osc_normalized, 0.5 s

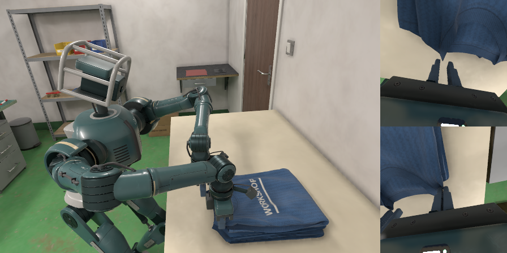R 536 -156 874, 0 0 -100, 39 -92 0, 2. L 435 -27 868, 1 2 -100, 38 -92 -2, 18. Base. Camera 654 -660 1467, -33 83 -44, 94 35 -6

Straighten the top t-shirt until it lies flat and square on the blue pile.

[0.000, 0.000, 0.000, 0.000, 0.000, 0.000, 1.00, -0.030, 0.074, 0.097, 0.000, 0.000, 0.000, 0.61, 0.000, 0.000, 0.000]
